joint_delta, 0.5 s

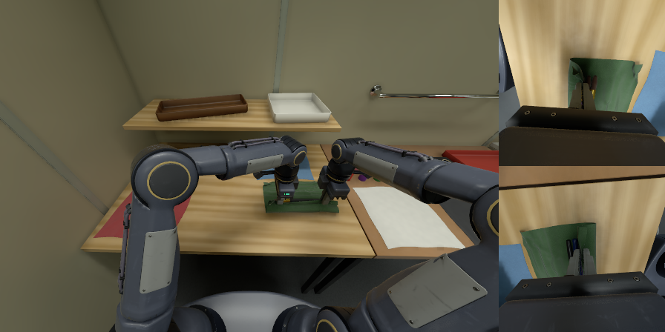R joints 0 13 -1 100 -22 68 -82, 422 -276 51, 0 0 -100, -100 0 0, 6. L joints -37 46 13 75 -24 76 -33, 420 -112 52, 0 0 -100, 100 0 0, 2. Torso joints 309. Base. Head 0 42. Camera 56 -1 549, 74 0 -67, 0 -100 0

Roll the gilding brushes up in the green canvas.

R500516501480501504499499 L505510498478498508488502 B500500500 E500500
